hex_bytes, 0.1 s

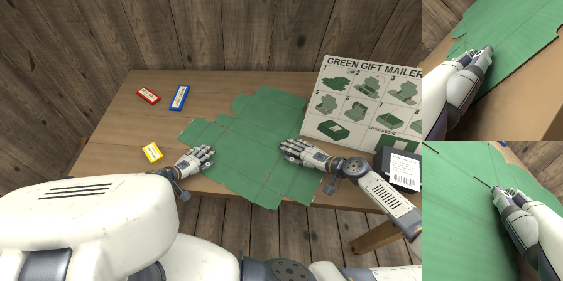R 263 778 439, -21 94 26, -63 -33 70, 30, tips 55 104 74, 30 144 96, 9 154 101, -18 148 95, -40 123 85. L -124 777 431, 19 95 23, -61 30 -73, 31, tips 55 -104 74, 26 -145 95, -2 -155 100, -18 -148 92, -40 -123 85. Base. Camera 1533, -8 80 60, 100 10 0

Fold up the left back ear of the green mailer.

7FF7FB7FD7FF8037EAD7B80080080080080080080080080080080080080080080081380B7FB7F77F87F9D57800800800800800800813806803800800800800800800800800800
